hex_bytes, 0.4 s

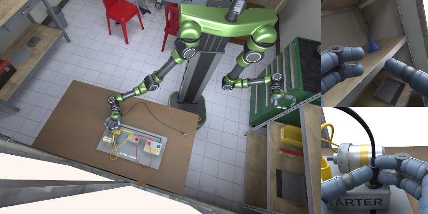R -333 1167 352, -30 -1 -95, -95 -8 30, 3, tips 0 -10 126, 12 9 130, -12 10 130. L 934 972 466, 34 -12 -93, -82 45 -36, 24, tips 0 21 129, 12 -20 131, -12 -20 131. Base. Camera 2095, 4 91 42, 100 -4 0

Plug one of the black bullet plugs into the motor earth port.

82480F7FF800800800FFF8007CA827800830820800821820805808803800800800CFD800800800800800800800800800800800800
